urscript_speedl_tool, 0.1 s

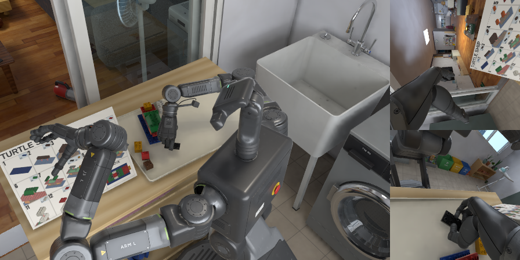R -51 1153 1029, 0 100 0, -9 0 -100, 8, tips 18 30 107, 18 62 108, 7 45 63, -10 42 56, -22 41 52. L -372 789 656, -71 63 -33, 52 15 -84, 96, tips 15 12 123, 21 -106 124, 4 -106 125, -13 -107 122, -28 -104 102. Base. Camera 1201, 3 72 70, 100 -4 0

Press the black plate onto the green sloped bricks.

speedl(in_tool([-0.112, -0.114, -0.123, 0.00, 0.01, 1.08]), a=5) # right
rq_move(255) # right
set_thumb([0.000, 0.000, 0.000]) # right
set_index([0.000, 0.000, 0.000]) # right
set_middle([0.000, 0.000, 0.000]) # right
set_ring([0.000, 0.000, 0.000]) # right
set_little([0.000, 0.000, 0.000]) # right
speedl(in_tool([0.000, 0.000, 0.000, 0.00, 0.00, 0.00]), a=5) # left
rq_move(0) # left
set_thumb([0.000, 0.000, 0.000]) # left
set_index([0.000, 0.000, 0.000]) # left
set_middle([0.000, 0.000, 0.000]) # left
set_ring([0.000, 0.000, 0.000]) # left
set_little([0.000, 0.000, 0.000]) # left
set_base([0.000, 0.000, 0.00])
